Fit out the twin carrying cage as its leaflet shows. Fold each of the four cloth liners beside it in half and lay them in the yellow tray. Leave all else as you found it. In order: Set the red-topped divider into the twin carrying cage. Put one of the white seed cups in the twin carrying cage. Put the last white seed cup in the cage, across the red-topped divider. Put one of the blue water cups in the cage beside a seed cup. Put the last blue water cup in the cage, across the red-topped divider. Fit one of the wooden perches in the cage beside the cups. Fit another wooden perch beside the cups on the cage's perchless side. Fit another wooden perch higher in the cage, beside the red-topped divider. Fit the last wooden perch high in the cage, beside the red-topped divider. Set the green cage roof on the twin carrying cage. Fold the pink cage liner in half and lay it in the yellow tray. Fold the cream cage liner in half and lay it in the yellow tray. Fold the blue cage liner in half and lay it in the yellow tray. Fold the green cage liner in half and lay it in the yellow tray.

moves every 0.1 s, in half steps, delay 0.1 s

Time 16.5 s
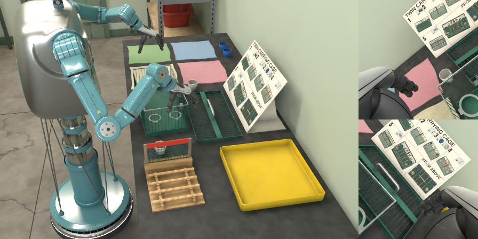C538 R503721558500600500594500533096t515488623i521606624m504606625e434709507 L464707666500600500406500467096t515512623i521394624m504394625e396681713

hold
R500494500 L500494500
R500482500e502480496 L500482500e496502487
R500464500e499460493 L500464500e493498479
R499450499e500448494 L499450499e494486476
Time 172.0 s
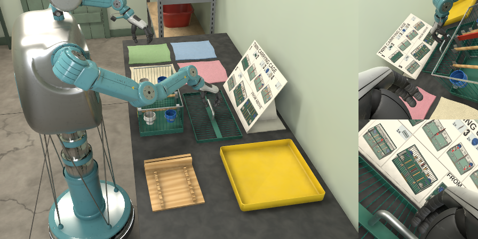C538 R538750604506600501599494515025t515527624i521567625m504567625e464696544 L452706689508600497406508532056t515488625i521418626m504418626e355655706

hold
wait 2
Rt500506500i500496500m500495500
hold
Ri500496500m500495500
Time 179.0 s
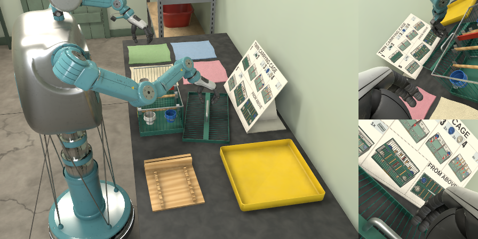C538 R534743602505600499599495491032t515523624i521570625m504571625e463696545 L452706689508600497406508532056t515488625i521418626m504418626e355655706

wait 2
R500506500
R500514500
R500524500
R501530501
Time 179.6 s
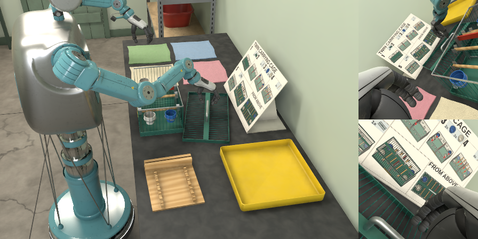C538 R534745602505600499599495491032t515523624i521570625m504571625e463696545 L452706689508600497406508532056t515488625i521418626m504418626e355655706

R501534501e503496503
R499534501e506492500
R500526500501502499500e504494502
R500518500
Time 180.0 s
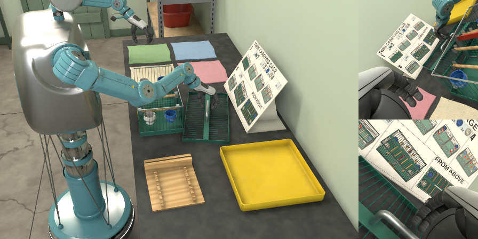C538 R534752602505600499599495491032t515523624i521570625m504571625e463695546 L452706689508600497406509532056t515488625i521418626m504418626e355655706

R500508500500500500500
hold
hold
hold
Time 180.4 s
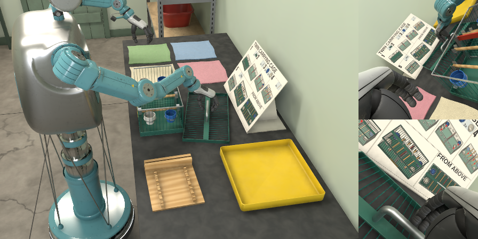C538 R534753602505600499599495490032t515523624i521570625m504571625e463695546 L452706689508600497406508532056t515488625i521418626m504418626e355655706

Rt500504500i500496500m500495500
hold
Rm500495500
Rt500503500i500496500m500495500
Rt500503500m500495500
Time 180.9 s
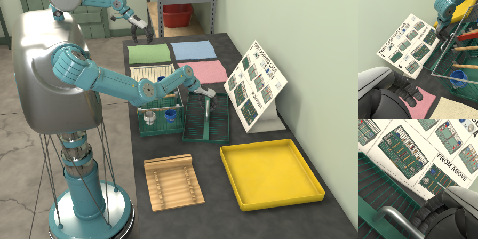C538 R534753602505600499599495490023t515527624i521565625m504564625e463695546 L452706689508600497406508532056t515488625i521418626m504418626e355655706

Ri500496500m500495500
Rt500503500i500496500m500495500
Rt500503500i500496500m500495500
Rt500503500i500496500m500495500
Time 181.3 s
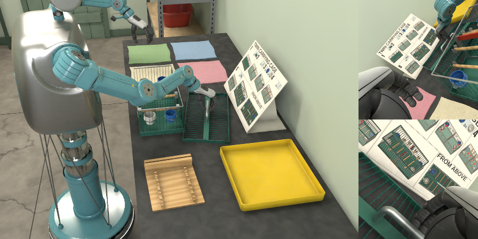C538 R534753602505600499599495490014t515530624i521560625m504558625e463695546 L452706689508600497406508532056t515488625i521418626m504418626e355655706

Rt500504500i500496500m500495499
Ri500496500m500495499
Rt500504500i500496500m500495500
Rt500504500i500496500m500501500
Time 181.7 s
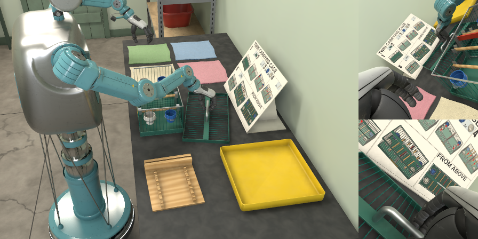C538 R534753602505600499599495490005t515534624i521556625m504553626e463695546 L452706689508600497406508532056t515488625i521418626m504418626e355655706

Rt500504500i500495500
Rt500502500i500497500
Rt501511497i499493497m501493498
Rt503523490i498484492m501489496
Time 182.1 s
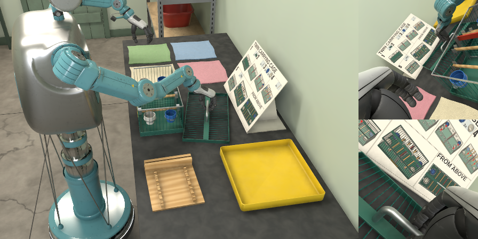C538 R534753602505600499599495490002t515537624i521554626m504554625e463695546 L452706689508600497406508532056t515488625i521418626m504418626e355655706

Rt504532483i498479488m501487494
Rt504529485
Rm500492496
Ri499482491
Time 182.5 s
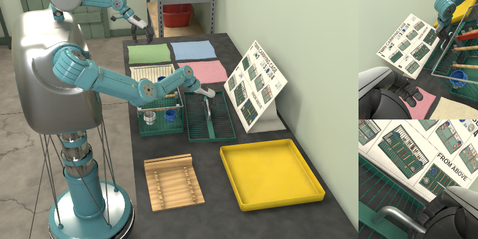C538 R534753602505600499599495490000t515544622i520550624m506548623e463695546 L452706689508600497406508532056t515488625i521418626m504418626e355655706

hold
Ri499481491m500492496
Rt504525487
hold
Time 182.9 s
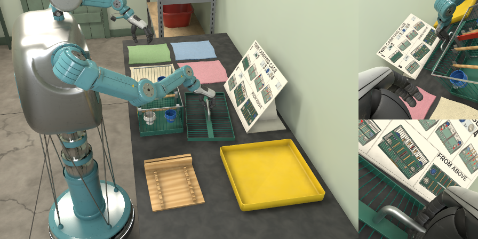C538 R534753602505600499599495490000t515544622i520551624m505547623e463695546 L452706689508600497406508532056t515488625i521418626m504418626e355655706

R500496500i499480490
R500488500t504526486m499492495
R500480500500498500500
R500472500500496500500
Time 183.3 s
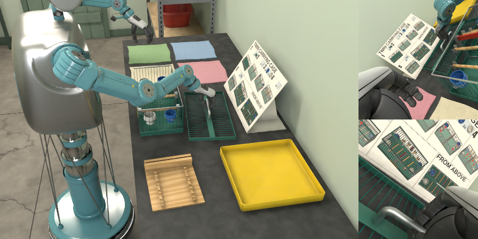C538 R534752602505600500599495490000t514544622i521551624m503546623e463695546 L452706689508600497406508532056t515488625i521418626m504418626e355655706

R500470500500494500500t505526486i498480489
R500472500500494500500m502493497
R500480500500494500500
Ri497481490
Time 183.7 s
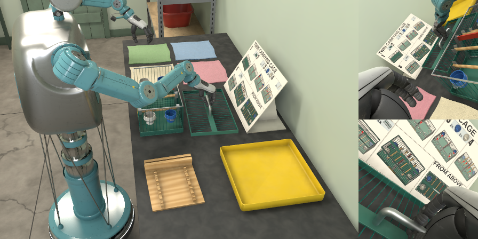C538 R534746602505600500600495495000t514544622i522550624m503546623e464695543 L452706689508600497406508532056t515488625i521418626m504418626e355655706

Rt505527486
Ri497480490m502493496
hold
R500498500i497479489
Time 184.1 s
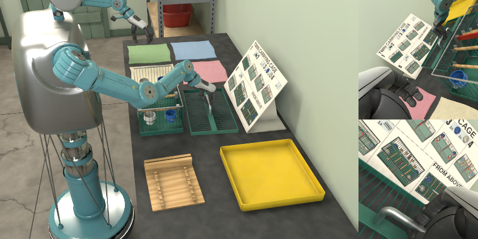C538 R534746602505600500600495495000t515544622i522550625m504545623e465695543 L452706689508600497406508532056t515488625i521418626m504418626e355655706

R500492500t504527486
R501482499501500501500
R503470500504498502500
R503460500508496503500
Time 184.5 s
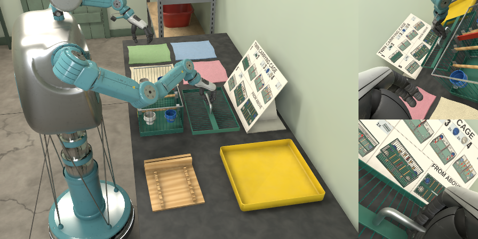C538 R535743602505600501600495496000t515544622i521550625m504546623e465695542 L452706689508600497406508532056t515488625i521418626m504418626e355655706

R501452499508496503500
R503448497506498503500i497478489
R500446500503498503500
R497444500501496501500
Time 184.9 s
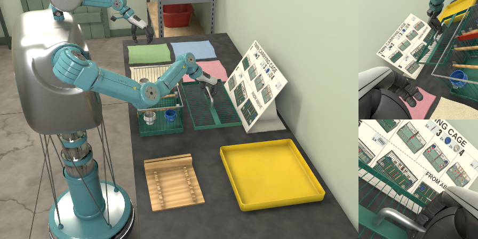C538 R535732602502600506600498498000t515544622i522550625m504546623e467693539 L452706689508600497406508532056t515488625i521418626m504418626e355655706

R496440498i497478488m501492496
R494440500500498500500
R494440503501498501500
R494442503e514478498
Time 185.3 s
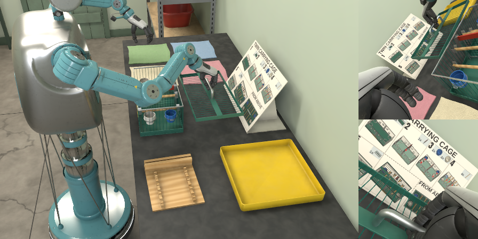C538 R534722602502600506600498500000t515544622i521550625m504545624e469691538 L452706688508600497406508532056t515488625i521418626m504418626e355655706

R489442503500498500500
R482448504
R467460506500498500500
R453476512
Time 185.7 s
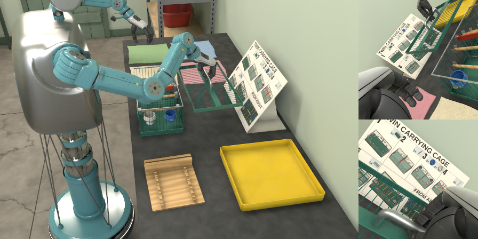C538 R530710603502600507600498501000t515544622i521550625m504545624e471688538 L452706689508600497406508532056t515488625i521418626m504418626e355655706

R446490513
R443498513
R443500513e496508498
R443500516e503498494
